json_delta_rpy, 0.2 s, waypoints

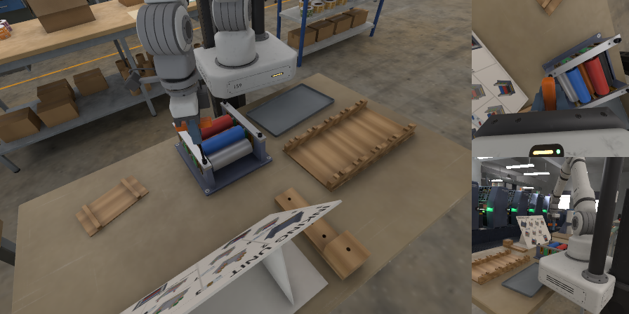R 474 -247 202, -1 0 -100, -97 23 1, 17. Base. Camera 893 -272 552, -66 17 -73, 35 93 -9

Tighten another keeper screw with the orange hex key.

{"arm": {"position": {"x": -0.4, "y": 0.5, "z": 0.2}, "rotation": {"roll": 0.3, "pitch": -0.3, "yaw": 51.3}, "grip": 0.00}, "base": {"forward": -0.4, "left": 0.0, "turn_left": 0.0}}
